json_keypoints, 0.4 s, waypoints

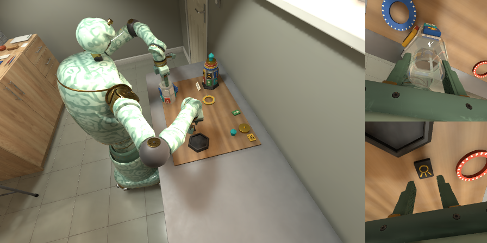R 354 -361 63, 15 27 -95, -87 48 0, 38. L 384 -74 168, 0 0 -100, -19 -98 0, 52. Base. Camera 45 -826 787, 30 55 -78, 80 -59 -11
{"right": {"points": [336.2, -393.2, 176.9, 378.9, -374.5, 62.7, 328.5, -346.5, 63.0]}, "left": {"points": [384.4, -74.5, 287.7, 377.2, -109.5, 167.7, 391.1, -39.1, 167.8]}, "base": [0.0, 0.0, 0.000]}

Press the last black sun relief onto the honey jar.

{"right": {"points": [338.8, -391.1, 144.4, 384.5, -373.8, 30.1, 327.8, -342.6, 30.5]}, "left": {"points": [384.1, -75.9, 282.5, 378.2, -105.0, 162.2, 389.8, -44.5, 162.8]}, "base": [0.0, 0.1, 0.000]}
